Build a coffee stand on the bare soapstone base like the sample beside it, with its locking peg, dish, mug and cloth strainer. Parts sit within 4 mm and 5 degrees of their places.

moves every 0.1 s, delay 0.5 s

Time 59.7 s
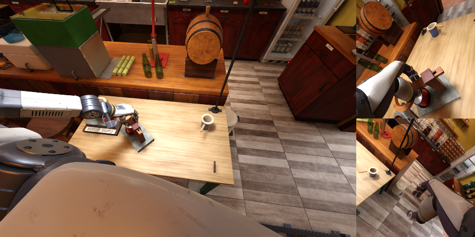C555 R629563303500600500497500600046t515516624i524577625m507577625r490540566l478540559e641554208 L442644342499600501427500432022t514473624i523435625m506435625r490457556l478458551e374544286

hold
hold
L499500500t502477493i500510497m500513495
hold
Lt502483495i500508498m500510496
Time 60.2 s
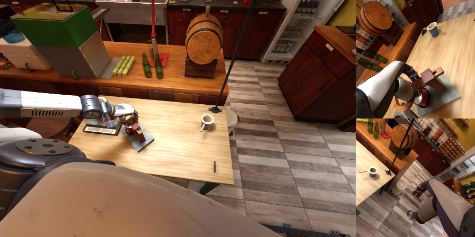C555 R629563303500600500497500600046t515516624i524577625m507577625r490540566l478540559e641554208 L442645342499600501427500432022t514473624i523435625m506435625r490457556l478458551e374545286

Lt500494499i499502500m500503499
Lt500501500i499499500m499499500
Lt499503500i499497500m499497500
Lt500505500i499495500m499495500
Lt500509500i500489500m500490500r500502504l501502503
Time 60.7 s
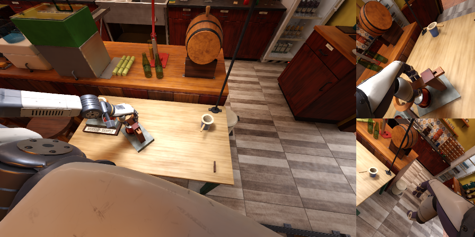C555 R629563303500600500497500600046t515516624i524577625m507577625r490540566l478540559e641554208 L442645343499600501427500432023t515473624i524435625m506435626r490457556l478458551e374545286

L500499500t501507500i500493500m501492500l500501503
L500493500t501504500i501496500r500502507l500501504
L503485499m501499500r500500504l500501502
L514476493501503501500t500499500r500500503l501503504
L528470486502507502500r500500502l501502503
L543476480503510503500r500500502
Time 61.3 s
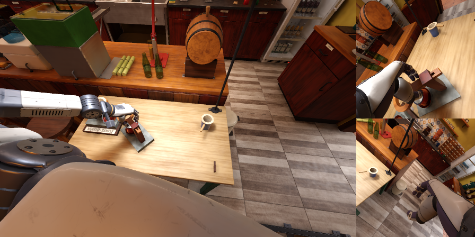C555 R629563303500600500497500600046t515516624i524577625m507577625r490540566l478540559e641554208 L442645342499600501427500432041t514482625i523425625m506425626r490459559l478459553e374544286

L554485476504512503500r500500502l500500502
L559493473505514503500r500500502
L559497473505514503500
L559500473505514503500r500501501l500499501
L560500473506514503500e530552540
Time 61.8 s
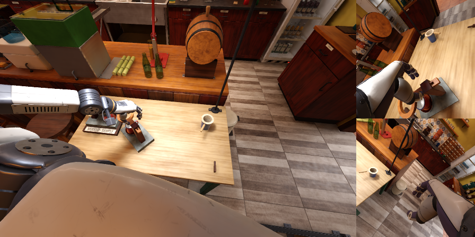C555 R629563303500600500497500600046t515516624i524577625m507577625r490540566l478540559e641554208 L452633338497600504421500439042t515482624i524425625m507424626r490459564l479461558e374542285

L560500472506514502500
L559500472506514502500
L559501471506514502500
L559500472506514502500
L559503472506513501500
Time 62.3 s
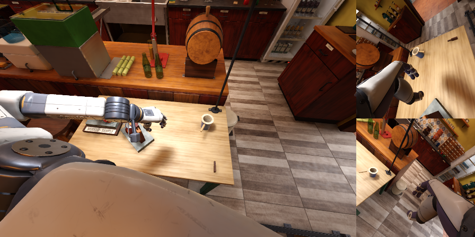C555 R629563303500600500497500600046t515516624i524577625m507577625r490540566l478540559e641554208 L483631323493599515408500460042t515482624i524425625m507424626r490460566l479461560e383565301

L557506472506513500500e568535517
L556514472506514500500e564530510
L553522474505513500500e558527502
L548534477505511500500e548526494
L542543480504510499500
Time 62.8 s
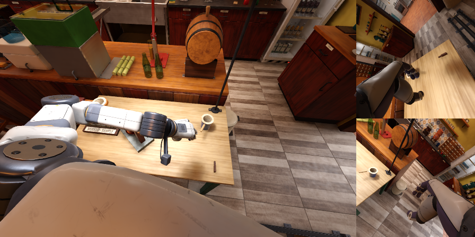C555 R629563303500600500497500600046t515516624i524577625m507577625r490540566l478540559e641554208 L518632308496596528401500487042t515482624i524425625m507424626r490460566l479461560e414592318

L533551483503509499500
L525555487503507499500
L518556491502505499500
L513552493501503499500e508515485
L508539496501502499500
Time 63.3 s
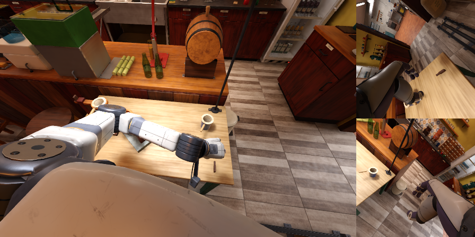C555 R629563303500600500497500600046t515516624i524577625m507577625r490540566l478540559e641554208 L541646296502593537400499506042t515481624i524425625m507424626r490460566l479461560e443607318

L504524498
L502511499
L500504499
hold
hold
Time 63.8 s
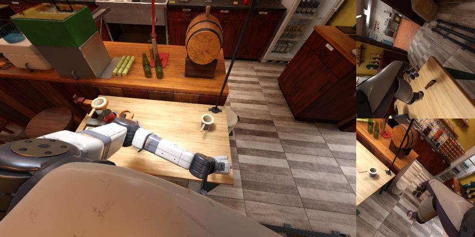C555 R629563303500600500497500600046t515516624i524577625m507577625r490540566l478540559e641554208 L552672292506591540401500515042t515481624i524425625m507424626r490460566l479461560e450616310

L500506501500501500500t500495500i500505500m500506500
L500512501
L500519501t500495500i500505500m500506500
L500521500t500496500i500504500m500504500
L500519500t500495499m500504499l500500499
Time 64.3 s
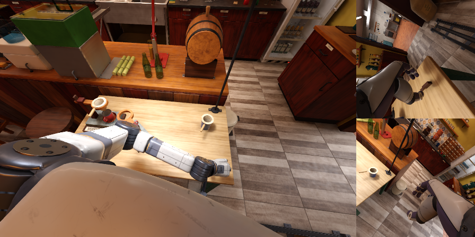C555 R629563303500600500497500600046t515516624i524577625m507577625r490540566l478540559e641554208 L552675291506591540401500515042t515481624i524425625m507424626r490460566l479461560e450617309

L499515500t500498500m500502500
L500508500t501492498i500504499m499504498r500500499
Lt500500501i500501500m500499500r499500500
L500500500t500501500m500499500
Lr500500501
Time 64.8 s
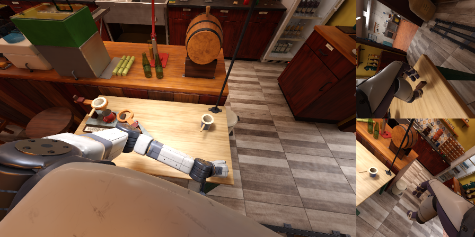C555 R629563303500600500497500600046t515516624i524577625m507577625r490540566l478540559e641554208 L552684292506591540401500516028t515475624i524432625m507432626r490460566l478461560e450619306

Li500499500
hold
Lt500496500i500505500m500505500
Li500505500
Li500505500m500505500
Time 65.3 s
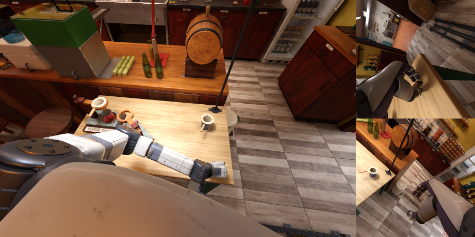C555 R629563303500600500497500600046t515516624i524577625m507577625r490540566l478540559e641554208 L552686292507591540401500516025t515473624i524433625m506433625r490460566l478461559e450620305

Lt500497500i500505500m500505500
Lt500497500i500505500m500505500
Lt500497500i500505500m500505500
Lt500497500i500505500m500505500
Lt500496500i500505500m500505500
Li500506500m500505500
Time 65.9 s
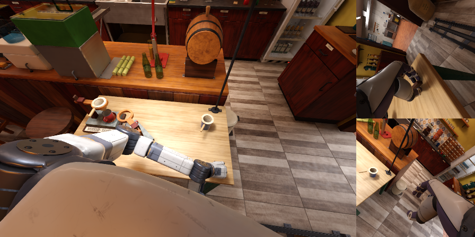C555 R629563303500600500497500600046t515516624i524577625m507577625r490540566l478540559e641554208 L552686292507591540401500516016t515469624i524439625m506439625r490460566l478461559e450620305

Lt500497499i499502499m500502499
Lt501488496i498505497m499505497r500499498l501500499
Lt502479492i498508496m499508495r500500497l501500497
Lt502481493
Lt501486495i499507497m500506496r500500497
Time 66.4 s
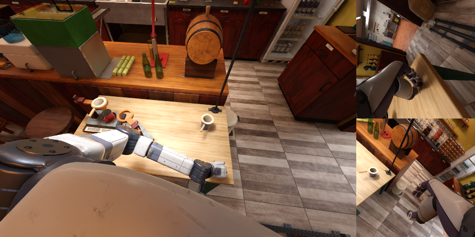C555 R629563303500600500497500600046t515516624i524577625m507577625r490540566l478540559e641554208 L552686292507591540401500516006t515467625i524445626m507445626r490460566l478461559e450620305

Lr500500497l501500498
Lr500500497l501499498
Lm499507497r500500497l500500498
L500496500r500500497l500500498
L500489500
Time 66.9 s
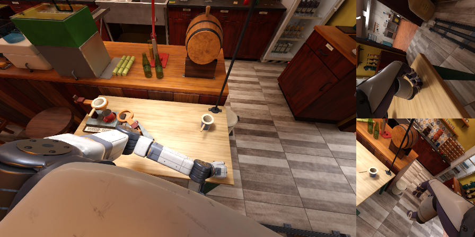C555 R629563303500600500497500600046t515516624i524577625m507577625r490540566l478540559e641554208 L552686292507591540401500516004t515465624i524446625m506445625r490460563l479461556e450620305

L500477501499500500500r500499497l500499498
L498463502e498486517
L491452505496502501500
L482447509491504502500t502485495i498508497m499508496r499499499l500499499
L470450515487506503500t502483494i497509497m499509496
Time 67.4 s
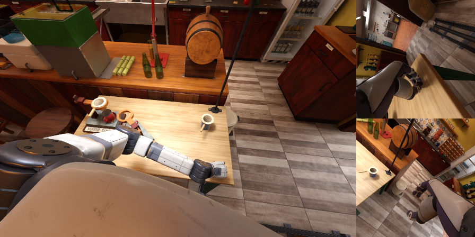C555 R629563303500600500497500600046t515516624i524577625m507577625r490540566l478540559e641554208 L552684291507591540401500516004t515464624i524445625m506445625r490460559l479460553e450619305

L461456519483507505500t502481493i497510496m499510495r499499499l500499499
L456465521480508506500t502480493i497511496r500498499
L456473522479509506500t502480492
L457480521480508506500
L457484522480508507500e467464504
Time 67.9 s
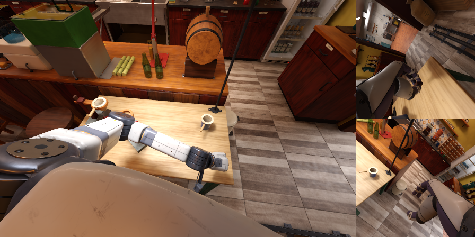C555 R629563303500600500497500600046t515516624i524577625m507577625r490540566l478540559e641554208 L544660295506595529402500521004t515464624i524445625m506445625r490459557l478459551e442606319

L456486523479508508500e471475498
L453486524478509510500e477485495
L450485526477510511500e483488496
L448484526476510512500
L447484526477510513500
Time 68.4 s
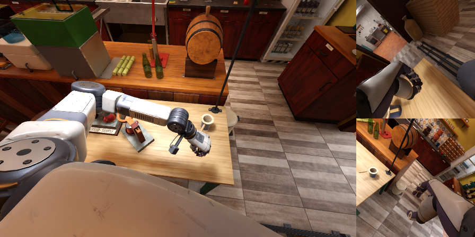C555 R629563303500600500497500600046t515516624i524577625m507577625r490540566l478540559e641554208 L521647304497600494407499536003t515464624i523445626m506446625r490457556l478458551e422581328

L447485526477511514500
L447486526478511515500
L447487525479511516500e512498507
L447488524479511517500e514498508
L454491521482510515500e515502507
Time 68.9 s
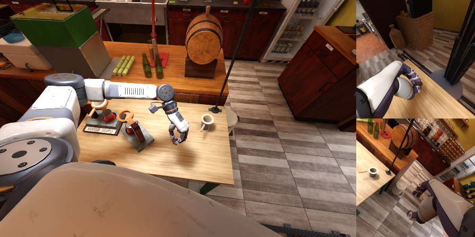C555 R629563303500600500497500600046t515516624i524577625m507577625r490540566l478540559e641554208 L494638316474587458415499552003t515464624i523445626m506446625r490457556l478458551e414575326

L465494516487508512500e512502505
L473497512490506510500e513495507
L476499510492505509500e518483513
L482502508494504507500t501484494i499510496m500508496e518481512
L487505506496503505500t500488496i499508497m500507497e516488509
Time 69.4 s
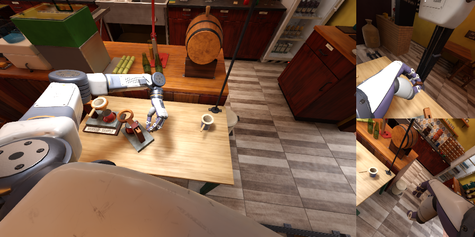C555 R629563303500600500497500600046t515516624i524577625m507577625r490540566l478540559e641554208 L466630327445557439426501567003t515464624i523445626m506446625r490457556l478458551e418574329

L493505503498502503500e509495504
Le503498501
hold
L500500500
hold
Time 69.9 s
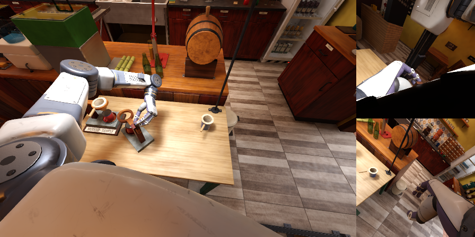C555 R629563303500600500497500600046t515516624i524577625m507577625r490540566l478540559e641554208 L454630332433539437432500573004t515465624i524446625m506445625r490457556l478458551e426568334

L500500500499498498500
L500501501497497496500e501499500
L499501501496496496500
L499501500497496496500
L499500499498497497500e499499500
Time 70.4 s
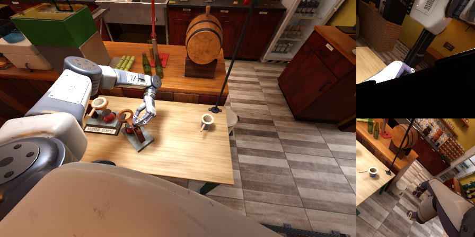C555 R629563303500600500497500600046t515516624i524577625m507577625r490540566l478540559e641554208 L453630332432539437432500573004t515465624i523446625m506446625r490457556l478458551e427568334

L500500500
hold
hold
hold
L499502500501500501500
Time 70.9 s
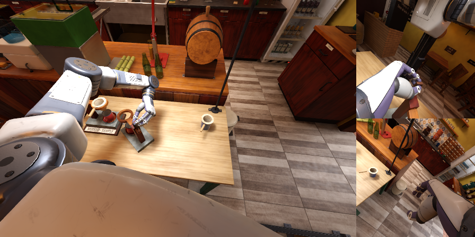C555 R629563303500600500497500600046t515516624i524577625m507577625r490540566l478540559e641554208 L453630332439539432428508569004t515465624i523446625m506446625r490457556l478458551e427568334

L497504501501501501500
L498505501
L500505501
L500506500501500500500
L500506500
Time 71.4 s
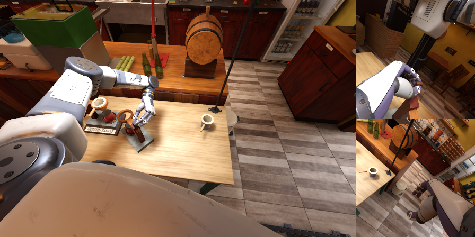C555 R629563303500600500497500600046t515516624i524577625m507577625r490540566l478540559e641554208 L453631332439539432428508569004t515465624i523446625m506446625r490457556l478458551e427568334

L500506500501499501500
L500507499t501484494m499509495
L500507499501500501500t502482493i498508496
L501506498501500501500t502479492i498509496m499510494
L502506498
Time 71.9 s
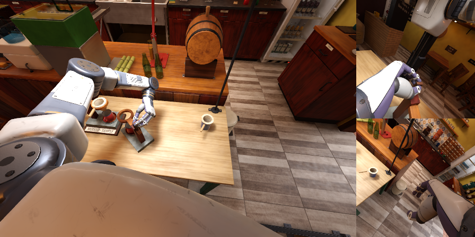C555 R629563303500600500497500600046t515516624i524577625m507577625r490540566l478540559e641554208 L453633333438540433428506570004t515465624i523446625m506445625r490457556l478458551e428569334

L502505497501499501500t502480492
L503505497
L503505497
L503504497t501482493m500508496
L502502497501500500500t500487496i499507498m500506498
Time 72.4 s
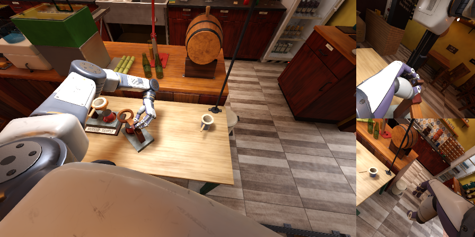C555 R629563303500600500497500600046t515516624i524577625m507577625r490540566l478540559e641554208 L453636332438540433428504569004t515465624i523446625m506446624r490457556l478458551e429571334

L502500498
hold
Lt500486495
hold
hold
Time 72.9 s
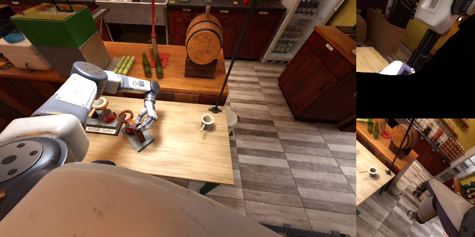C555 R629563303500600500497500600046t515516624i524577625m507577625r490540566l478540559e641554208 L455638330438540433427503569004t516465624i523446625m506446624r490457556l478458551e429572334

L500498500501500498500
L499495500504499496500
L498491501508498492500
L497489501512498487500e472479494
L496489500514498485500e468478491
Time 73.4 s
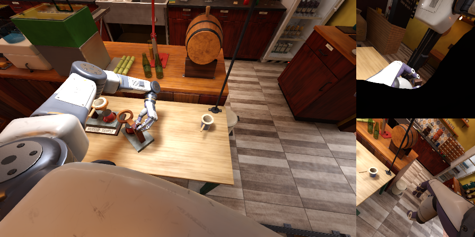C555 R629563303500600500497500600046t515516624i524577625m507577625r490540566l478540559e641554208 L455638330438540433427503569004t515465624i524446625m506446625r490457556l478458551e429571334

L496491500514498485500
L498494500511498488500
L499496501507499491500
L499499500
L500500500501500499500
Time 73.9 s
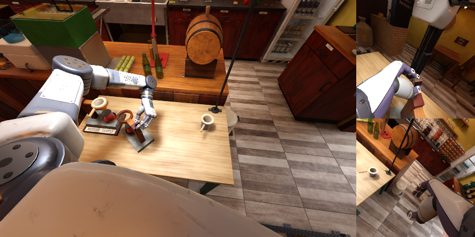C555 R629563303500600500497500600046t515516624i524577625m507577625r490540566l478540559e641554208 L454634331448561440426504567004t515465624i524446625m506446625r490457556l478458551e417563331

L500500500
hold
hold
hold
L498502501502498500500
